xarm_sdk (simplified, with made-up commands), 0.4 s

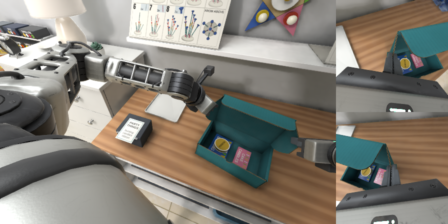R 527 -99 198, 62 37 -69, 55 -84 4, 1. L 499 173 197, 68 -24 -69, -37 -93 -4, 1. Base. Head 40 46. Camera 102 52 562, 53 45 -72, 64 -77 0
right.set_servo_cartesian([526.8, -98.6, 197.6, 177.0, -46.0, 35.5])
right.set_gripper_position(11)
left.set_servo_cartesian([499.1, 173.4, 197.1, -177.1, -46.0, -23.7])
left.set_gripper_position(11)
base.move(0.0, 0.0, 0.0)
head.move(40.0, 46.1)

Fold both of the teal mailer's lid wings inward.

right.set_servo_cartesian([512.3, -84.0, 190.3, 177.5, -50.6, 17.6])
right.set_gripper_position(0)
left.set_servo_cartesian([487.3, 155.8, 190.4, -177.3, -50.8, -6.1])
left.set_gripper_position(0)
base.move(0.1, -0.1, 0.0)
